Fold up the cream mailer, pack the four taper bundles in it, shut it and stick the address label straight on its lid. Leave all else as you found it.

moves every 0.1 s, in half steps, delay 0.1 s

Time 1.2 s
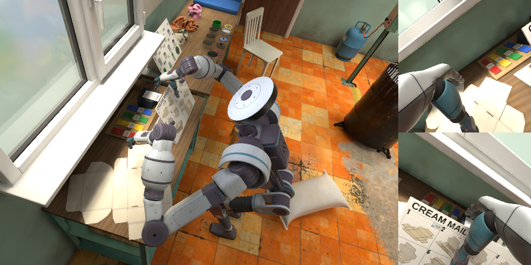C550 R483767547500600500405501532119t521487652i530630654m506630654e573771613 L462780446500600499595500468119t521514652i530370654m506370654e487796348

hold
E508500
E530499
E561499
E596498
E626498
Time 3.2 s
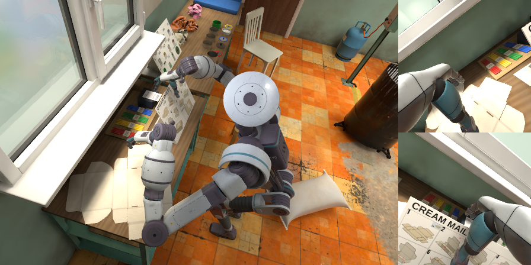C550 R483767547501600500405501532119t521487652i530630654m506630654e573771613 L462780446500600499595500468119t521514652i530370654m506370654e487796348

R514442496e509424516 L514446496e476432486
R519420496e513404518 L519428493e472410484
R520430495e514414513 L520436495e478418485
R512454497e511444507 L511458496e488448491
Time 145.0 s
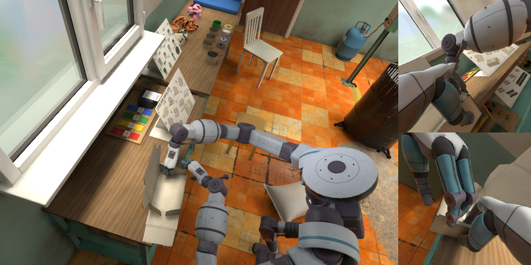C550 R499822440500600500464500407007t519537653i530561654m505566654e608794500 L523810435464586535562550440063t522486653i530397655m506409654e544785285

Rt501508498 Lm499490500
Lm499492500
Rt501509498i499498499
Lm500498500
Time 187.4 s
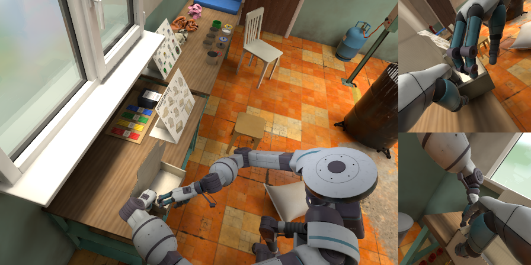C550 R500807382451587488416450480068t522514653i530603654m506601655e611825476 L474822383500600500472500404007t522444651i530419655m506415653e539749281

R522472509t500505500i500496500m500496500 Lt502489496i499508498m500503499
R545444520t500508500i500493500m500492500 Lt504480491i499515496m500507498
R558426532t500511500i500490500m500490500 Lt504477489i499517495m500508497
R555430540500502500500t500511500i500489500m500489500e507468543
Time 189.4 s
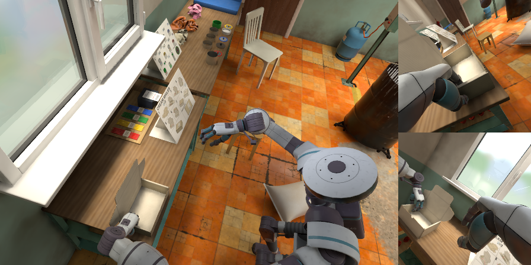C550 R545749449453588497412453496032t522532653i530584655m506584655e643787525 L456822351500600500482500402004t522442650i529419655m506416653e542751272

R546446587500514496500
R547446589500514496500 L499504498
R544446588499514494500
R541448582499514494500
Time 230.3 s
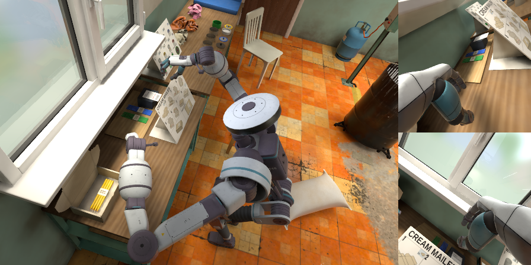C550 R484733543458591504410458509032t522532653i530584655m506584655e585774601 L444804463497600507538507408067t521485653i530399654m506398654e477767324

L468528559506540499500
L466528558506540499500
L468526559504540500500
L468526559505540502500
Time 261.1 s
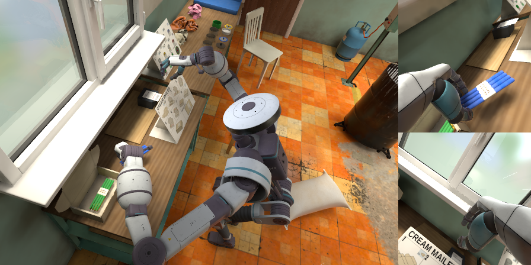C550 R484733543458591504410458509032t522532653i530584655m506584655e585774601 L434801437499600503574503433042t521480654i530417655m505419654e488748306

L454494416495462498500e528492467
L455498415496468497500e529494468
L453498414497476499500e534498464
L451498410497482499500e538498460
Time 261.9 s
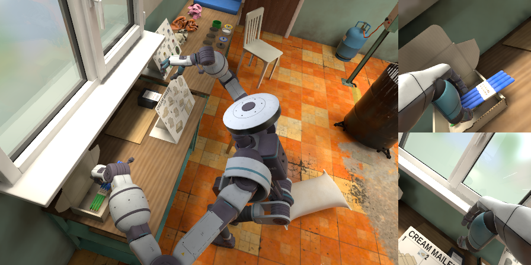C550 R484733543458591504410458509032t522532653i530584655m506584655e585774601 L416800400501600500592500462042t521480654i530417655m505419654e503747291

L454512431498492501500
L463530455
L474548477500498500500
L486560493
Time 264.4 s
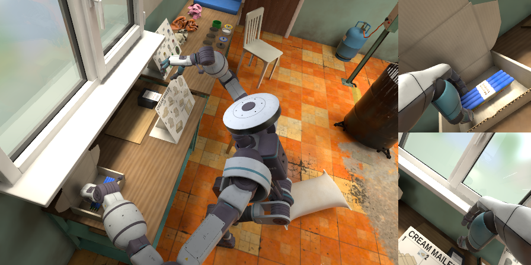C550 R483733543458591504410458509032t522532653i530584655m506584655e585774601 L409812387500600500594500466047t521483654i530415655m506417655e507750289

L578452514500490500500t500505499i500489499m500488499
L585486515500490500500t501502500m500488500
L572510512t501499500i500494500
L541516507499496498500t500496500
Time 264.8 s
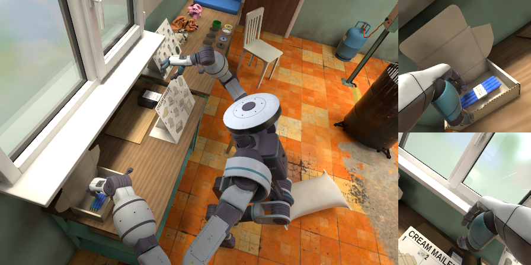C550 R484733543458591504410458509032t522532653i530584655m506584655e586774601 L423804390499600500596501472061t521486653i530405654m505405654e512749285

L515508504t500496500
Lt500496500
Lt500497500
L500502500i500501500m500502500
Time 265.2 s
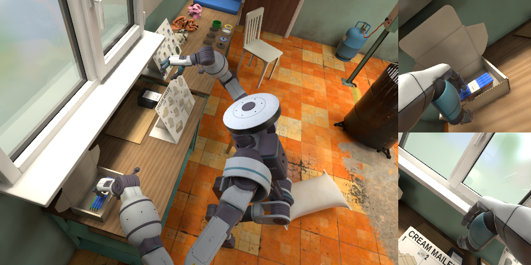C550 R484733543458591504410458509032t522532653i530584655m506584655e585774601 L427805391499600500596501473058t521482653i530404654m505404655e512749285

L501512502500496500500t500495500i500505500m500505500e496494502
L501524502500492500500t500495500m500505500
L500532504500488500500t500495500i500505500m500505500
L500532504500488500500t500496500i500505500m500505500
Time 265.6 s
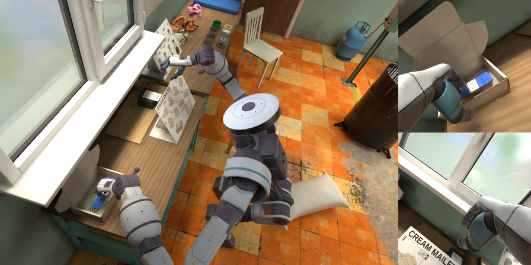C550 R484733543458591504410458509032t522532653i530584655m506584655e585774601 L427808391499600500597501477048t522477653i530409654m506409655e511749285

L501526502500492500500t500497500m500505500
L500520500t500496500i500504500m500505500
L500514500t500496500i500504500m500505500
L500514500t500496500i500504500m500505500
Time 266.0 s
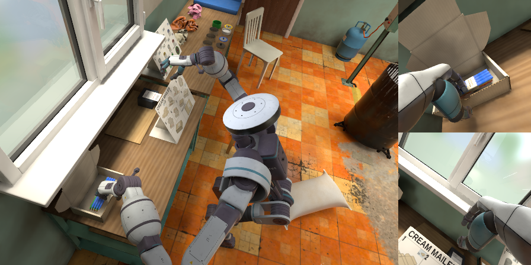C550 R484733543458591504410458509032t522532653i530584655m506584655e585774601 L427814392500600500598500482038t522473653i530414654m506415655e510750286

Lt500496500i500504500m500505500
Lt500496500i500504500m500505500
L500500500t500496500i500504500m500505500
Lt500496500i500504500m500505500
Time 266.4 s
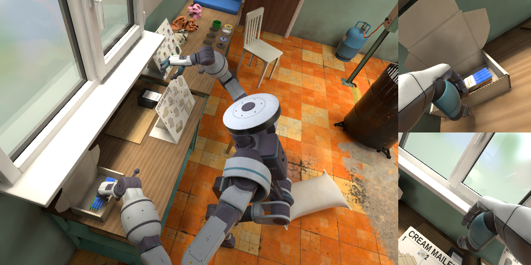C550 R484733543458591504410458509032t522532653i530584655m506584655e585774601 L427815392500600500598500482028t522468653i530419654m506421655e510751286

Lt499496500i500505500m500506500
Lt499495500i500505500m500506500
Lt500495500i500505500m500506500
Lt500495500i500505500m500506500
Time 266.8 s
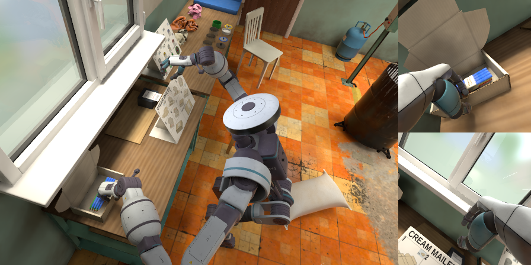C550 R484733543458591504410458509032t522532653i530584655m506584655e585774601 L427815392500600500598500482016t521463653i530425655m506428655e510751286

Lt500495500i500505500m500506500
Lt500495500i500505500
Lt500495500i500505500
Lt500495500i500505500m500501499
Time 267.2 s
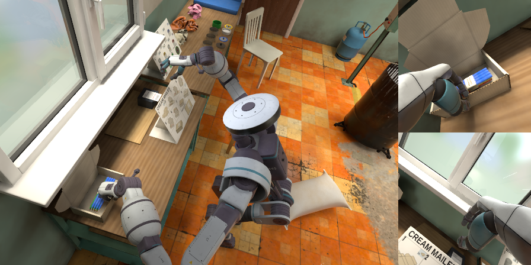C550 R484733543458591504410458509032t522532653i530584655m506584655e585774601 L427815392500600500598500482004t522457653i530431655m506434655e510751286

Lt500495499i500503499m500503499 B499500500
Lt501487496i499507497m501506497 B493499500
Lt502480492i499511494m501509495 B482497500
Lt502479492i499512495m501511495 B468495500
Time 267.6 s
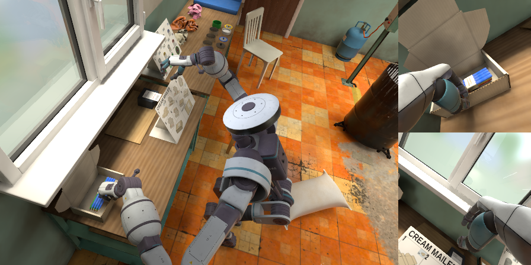C550 R484733543458591504410458509032t522532653i530584655m506584655e588774600 L428815391500600500598500481000t521454653i529435654m506434655e513751286

Lt502479492i500513495m501511495 B455493500
B444491500
Li500514494 B438489500
Lm500509496 B434489500
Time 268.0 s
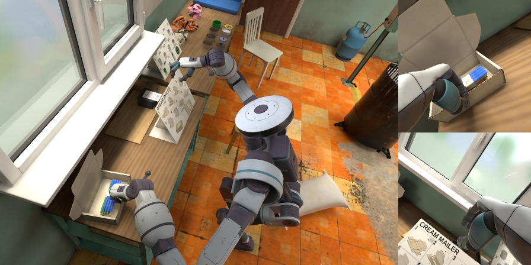C550 R504733541458591504410458509032t522532653i530584655m506584655e609774598 L447815389500600500598500482000t523453653i530435654m506436654e534751283

B434489500
B437489500
B443490500
B451492500
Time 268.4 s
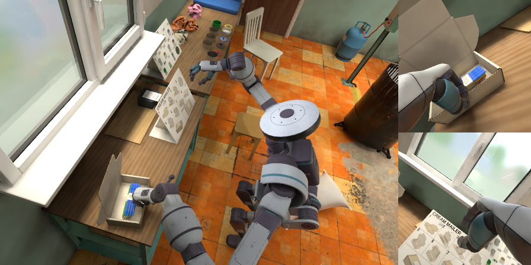C550 R531732538458591504410458509032t522532653i530584655m506584655e635774595 L474815386499600500598501482000t523453653i531435654m506437654e560751280

B462494500
B475496500
B488498500
hold
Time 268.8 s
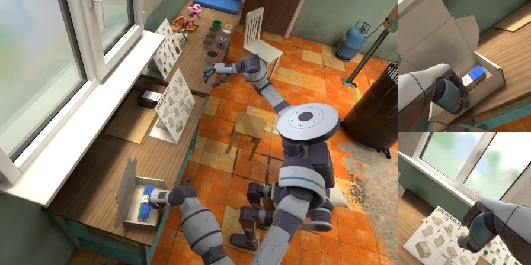C550 R546732536458590504410457509032t522532653i530584655m506584655e647774594 L489815384499600500598501482000t523453653i531435654m506437655e572751279

hold
hold
hold
hold
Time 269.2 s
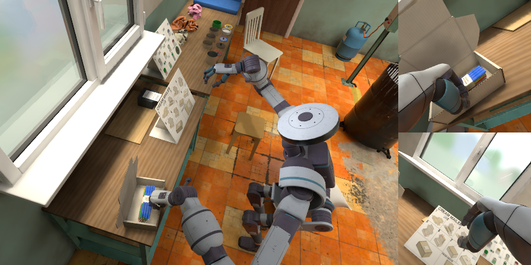C550 R545733536458591504410458509032t522532653i530584655m506584655e647774594 L488815385500600500598500482000t523453653i531435654m506437655e572751279

hold
hold
L500500500500506500500
L499498498500514500500
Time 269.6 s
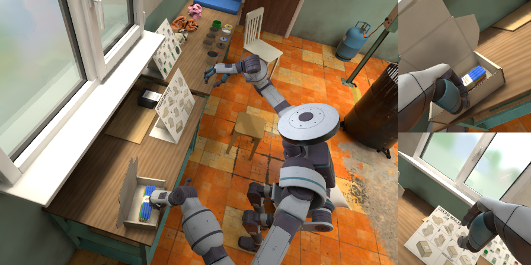C550 R545733536458591504410458509032t522532653i530584655m506584655e647774594 L489815385500600500598500480000t523453653i531435654m506437654e572751279

L501498497500518500500
L501500497500518500500
L501500497500518500500
L499498498500518500500t499479492m501506497
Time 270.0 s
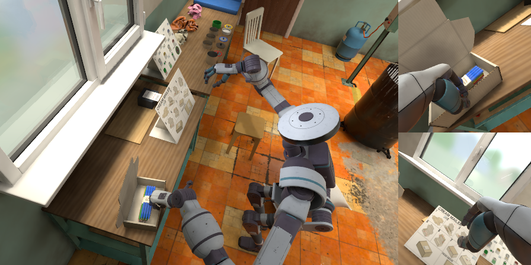C550 R545733536458591504410458509032t522532653i530584655m506584655e647774594 L489815384499600500595500468000t523453653i531434654m506438654e574751277

hold
hold
hold
hold
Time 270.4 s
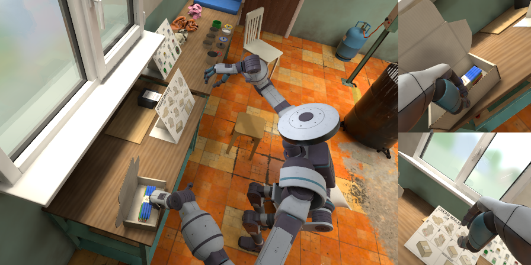C550 R545733536458591504410458509032t522532653i530584655m506584655e647774594 L488815384499600500593500464000t523453653i531434654m506439654e575751277

L500498500500502500500
hold
L501498502
hold
hold
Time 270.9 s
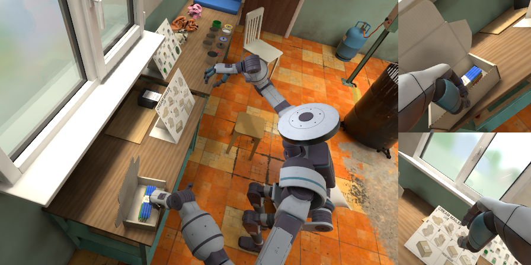C550 R545733536458591504410458509032t522532653i530584655m506584655e647774594 L488815384499600500593501464000t523453653i531434654m506439654e575751277

L500500500
Lt498484494i499512495m500503498
Lt499494498i499504498m500501499
Lt500501500i500499500m500499500
hold
Lt500501500i500499500m500499500
Li500499500
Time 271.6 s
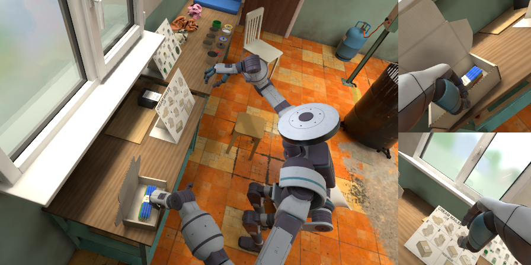C550 R545733536458591504410458509032t522532653i530584655m506584655e647774594 L488815384499600500593501463002t523456653i530432654m506437654e575751277

Lt500502500i500497500m500497500
Lt499507500i500493500m500491500
Lt499510500i500490500m500487500
Lt499511500i500489500m500486500
Lt499510500i500489500m500486500
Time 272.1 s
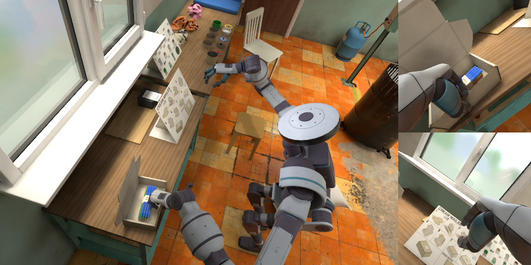C550 R545733536458591504410458509032t522532653i530584655m506584655e647774594 L488815384499600500593500463022t522465653i530422654m506424654e575751277

Lt499506500
Lt499502500
Lt500499500
Li499500500
Lt500499500
L500496500
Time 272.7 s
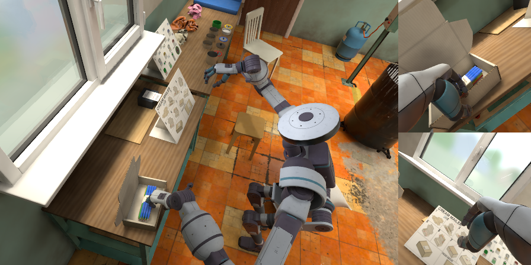C550 R545733536458591504410458509032t522532653i530584655m506584655e647774594 L488815384499600500593500463035t521470653i530415654m506415654e575751277

L500478500
L502458499
L501440497
L499432494
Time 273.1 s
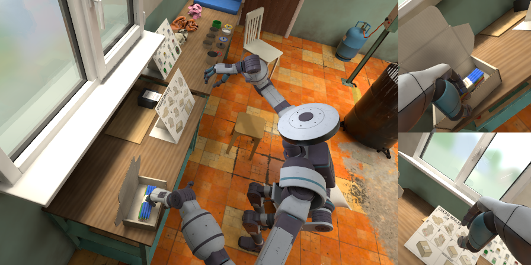C550 R545733536458591504410458509032t522532653i530584655m506584655e647774594 L489808384499600500593501464035t521470653i529415654m506414654e575749277

L498424490
L498426487e506478495
L498448490
hold
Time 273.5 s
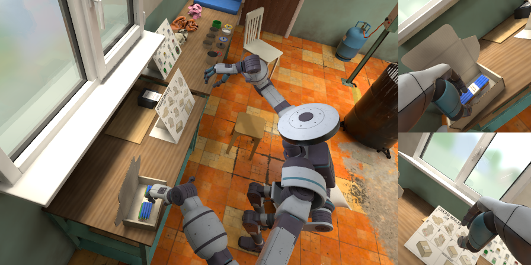C550 R545733536458591504410458509032t522532653i530584655m506584655e647775594 L488794382499600500593501464035t521470653i529415654m506414654e577746276

hold
L500502500
hold
hold
B500501500
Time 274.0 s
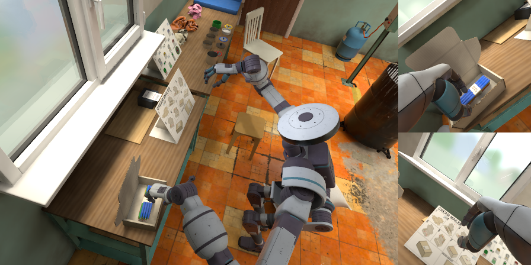C550 R545733536458591504410458509032t522532653i530584655m506584655e647774594 L488794381499600500593501464035t521470653i529415654m506414654e577746276

B500504500
B499508500
B498512500
B497516500
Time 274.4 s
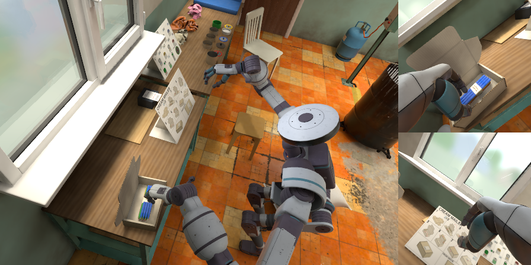C550 R545733534458591504410458509032t522532653i530584655m506584655e646775591 L488794379499600500593500464035t521470653i529415654m506414654e576746273

B497520500
B497524500
B496527500
B495530500
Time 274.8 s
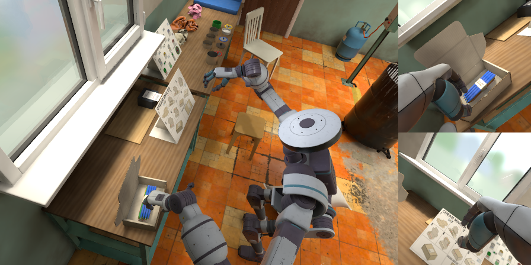C550 R544733525458591504410458509032t522532653i530584655m506584655e645775582 L486794370499600500593500464035t521470653i529415654m506414654e575746264

B495533500
B495535500
B494537500
B494539500
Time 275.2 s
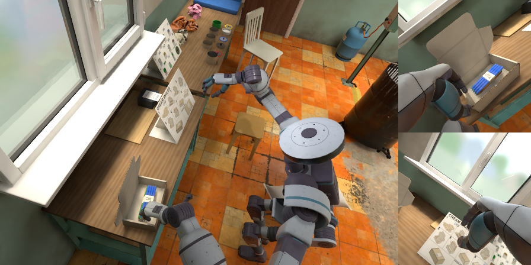C550 R542733510458591504410458509032t522532653i530584655m506584655e643775568 L485794355499600500593500464035t521470653i529415654m506414654e573746250

B494540500
B494541500
B494541501
B494541501
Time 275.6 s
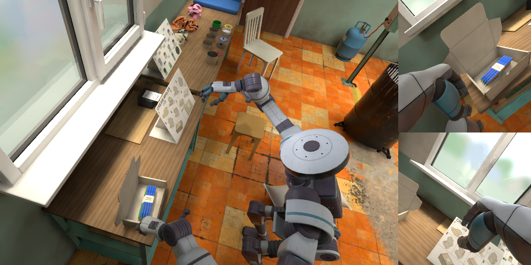C550 R540733494458591504410458509032t522532653i530584655m506584655e641775551 L483794339499600500593500464035t521470653i529415654m506414654e571746233

B494541500
B494540500
B494538500
B494536500
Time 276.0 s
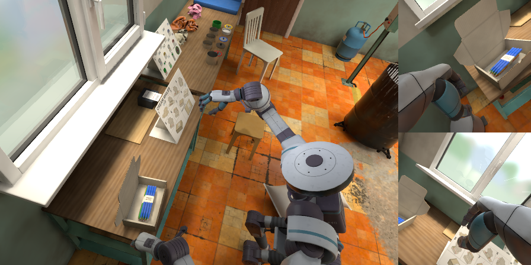C550 R537733477458591504410458508032t522532653i530584655m506584655e639775535 L481794322499600500593500464035t521470653i529415654m506414654e569746217

B495533500
B495531500
B496528500
B496525500
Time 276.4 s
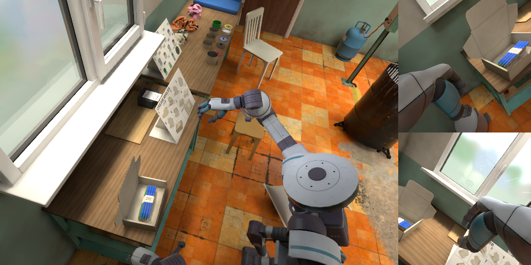C550 R536733464458591504410458508032t522532653i530584655m506584655e637775522 L479794309499600500593501464035t521470653i529415654m506414654e568746204

B497521500
B497518500
B498514500
B498509500
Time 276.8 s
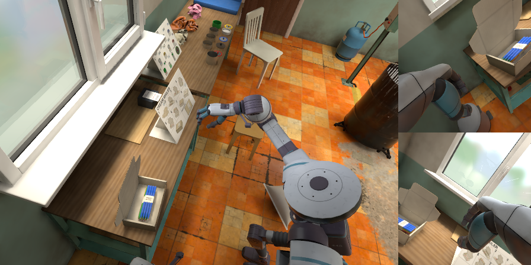C550 R535733456458591504410458508032t522532653i530584655m506584655e636774514 L478794301499600500593501464035t521470653i529415654m506414654e567746196

B499505500
hold
hold
hold
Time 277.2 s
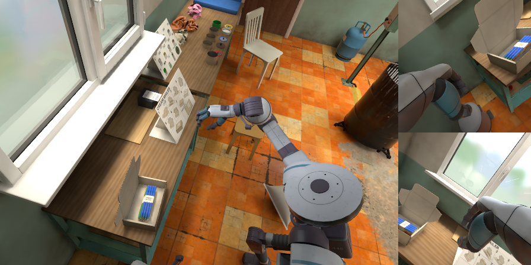C550 R535733455458591504410458509032t522532653i530584655m506584655e636774513 L478794300499600500593501464035t521470653i529415654m506414654e567746195

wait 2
E506498
E522495
E538491
E541491
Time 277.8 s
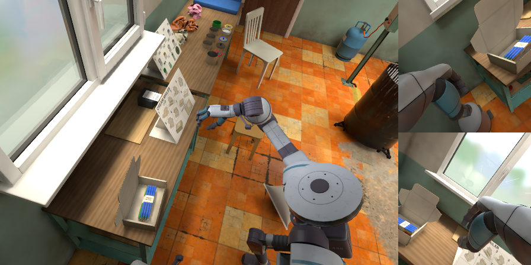C550 R535733455458591504410458508032t522532653i530584655m506584655e636774513 L478794300499600500593500464035t521470653i529415654m506414654e567746195

hold
hold
hold
hold
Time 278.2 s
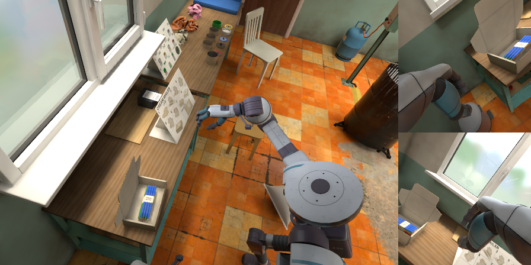C550 R535733455458591504410458508032t522532653i530584655m506584655e636774513 L478794300499600500593500464035t521470653i529415654m506414654e567746195

hold
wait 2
R460500484496500495500t500498500i500502500m500503500
R420502467495500491500t500494500i500506500m500506500 L497498503502500499500
R396504455494500487500t500491500i500509500m500509500 L480486516515498496500
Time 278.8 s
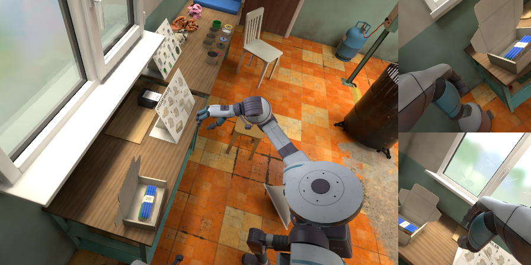C550 R531732453460592502409460509034t522531653i530585655m506585655e626774510 L479793301499600500593501464035t521470653i529415654m506414654e567746195

R394504455494502487500t500489500i500510500m500510500 L464474533531494491500
R399502458493502490500t500490500i500510500m500510500 L460462542538492489500
R401502457493502491500 L461460546540492489500
R401502457493502491500 L459462545540494489500
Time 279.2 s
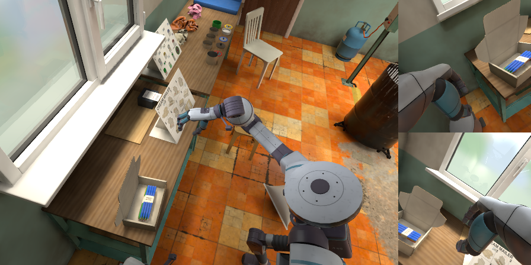C550 R510733444469595498406469511059t521519654i530597655m506598655e602772501 L472788308505598520595502468035t521470653i529415654m506414654e563746197

R398502456493502490500 L458464543541494490500
R398504456493500490500 L458464543541492490500
R399504458495500491500 L459464545541492490500e480502516
R401504457495502491500 L459464547541492490500e480504516
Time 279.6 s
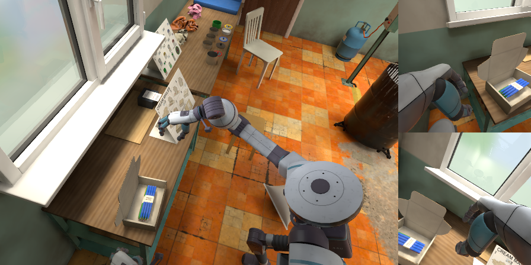C550 R490734434477597494403478513062t521517653i530599655m506600655e584768489 L463780318510588546596503473035t521470653i529415654m506414654e559747200

R399502458493502491500 L459466547541492490500e476506519
R399504458493502490500 L458468543540492489500
R398506456493502490500 L459466545540492489500
R407510449495502489500 L459466545541492490500
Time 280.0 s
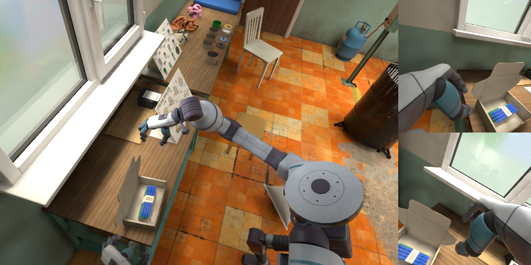C550 R471735425486598490402487515062t521517653i530599655m506600655e569763476 L455772328513571569598503479035t521470653i529415654m506414654e553749204

R418520438495500489500 L460470549539492491500
R428528429497500488500 L455488552529494494500
R436532429497500488500e452482434 L454504557519496495500
R460524453500502492500 L468510540
